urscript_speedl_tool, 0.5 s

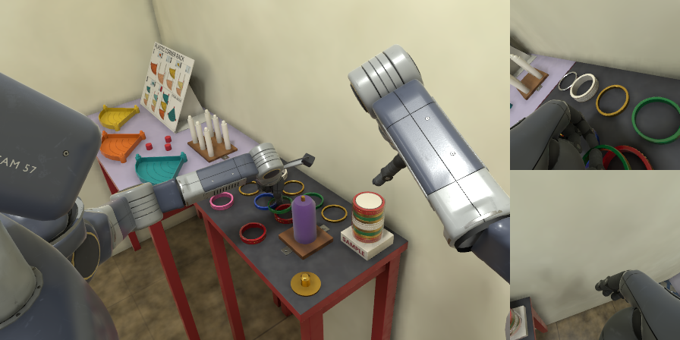R 214 399 507, -15 93 34, 96 21 -16, 96, tips 15 -12 123, 21 106 124, 4 106 125, -13 107 122, -28 104 102. L -12 686 869, 7 100 0, 8 0 -100, 0, tips 18 -37 106, 19 -52 108, 7 -45 63, -10 -43 56, -22 -42 51. Base. Camera 718, -7 55 83, 99 12 0

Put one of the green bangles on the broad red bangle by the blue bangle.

speedl(in_tool([0.000, 0.001, 0.000, 0.00, 0.00, 0.00]), a=5) # right
rq_move(0) # right
set_thumb([0.000, 0.000, 0.000]) # right
set_index([0.000, 0.000, 0.000]) # right
set_middle([0.000, 0.000, 0.000]) # right
set_ring([0.000, 0.000, 0.000]) # right
set_little([0.000, 0.000, 0.000]) # right
speedl(in_tool([0.027, 0.001, 0.034, 0.07, -0.05, 0.00]), a=5) # left
rq_move(255) # left
set_thumb([0.000, 0.000, 0.000]) # left
set_index([0.000, 0.000, 0.000]) # left
set_middle([0.000, 0.000, 0.000]) # left
set_ring([0.000, 0.000, 0.000]) # left
set_little([0.000, 0.000, 0.000]) # left
set_base([0.000, 0.000, 0.000])
